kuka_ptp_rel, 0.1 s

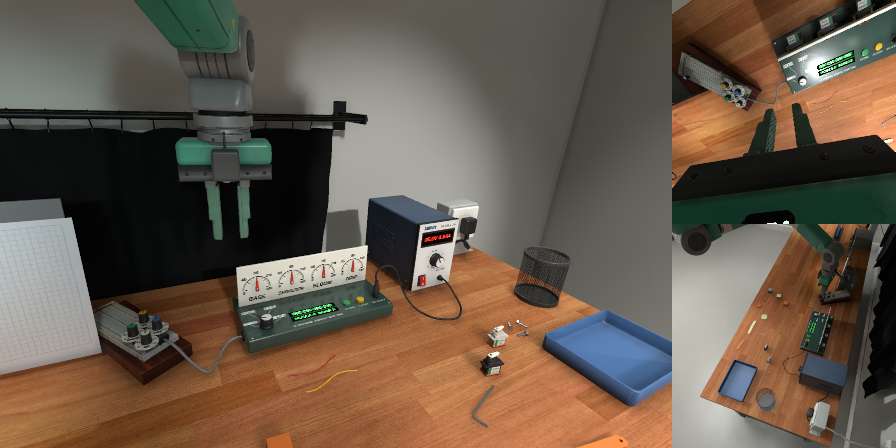R joints -57 97 110 83 -99 -71 -14, 538 181 194, 0 0 -100, -17 -99 0, 23. Torso joints 253. Base. Camera 80 250 371, 84 -42 -35, -44 -90 4

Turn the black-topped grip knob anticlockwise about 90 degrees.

PTP_REL {A1 0.03, A2 -0.01, A3 -0.01, A4 0.04, A5 0.00, A6 0.01, A7 -0.07}
SET_base({forward 0.0, left 25.6, turn_left -0.03})
